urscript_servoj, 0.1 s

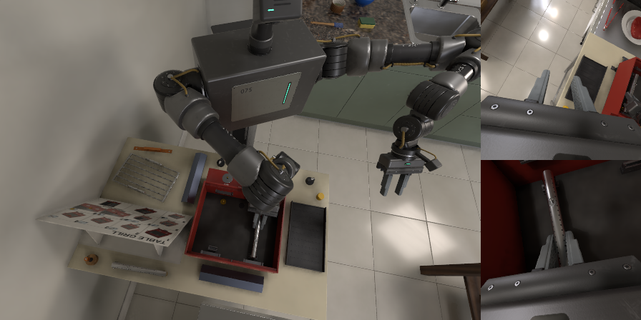R joints 91 -22 -137 109 -82 -25 77, 442 -87 74, 53 -32 -79, -50 -87 2, 18. L joints 125 57 -113 136 -64 -16 -27, 509 297 346, 60 -16 -79, -25 -97 0, 38. Torso joints 847. Base. Camera 576 -252 1027, -40 18 -90, 31 95 5
servoj([1.5953, -0.3798, -2.3938, 1.9069, -1.4343, -0.4284, 1.3469]) # right
rq_move(213) # right
servoj([2.1744, 0.9906, -1.9657, 2.3733, -1.1205, -0.2845, -0.4798]) # left
rq_move(166) # left
set_torso([0.847])
set_base([0.000, 0.000, 0.0000])

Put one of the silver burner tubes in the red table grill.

servoj([1.5884, -0.3832, -2.3949, 1.8826, -1.4298, -0.4212, 1.3347]) # right
rq_move(255) # right
servoj([2.1723, 0.9921, -1.9658, 2.3684, -1.1184, -0.2832, -0.4858]) # left
set_base([0.000, 0.000, 0.0005])
